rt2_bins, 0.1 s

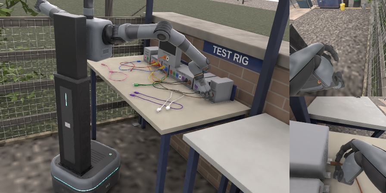R 338 -757 875, 39 -16 -91, -71 -68 -18, 0, tips 16 33 108, 25 54 109, 6 45 64, -14 43 56. L 281 438 992, 5 47 -88, 97 18 15, 18, tips 17 -22 108, 26 -71 109, 6 -44 74, -13 -41 66. Base. Camera -1252 -1207 1568, 79 46 -41, 53 -85 7

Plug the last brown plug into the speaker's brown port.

0 128 127 128 128 128 128 254 128 128 128 128 128 128 128 128 128 128 128 128 128 128 128 128 128 128 206 128 128 128 128 128 128 128 128 128 128 128 128 128 128 128
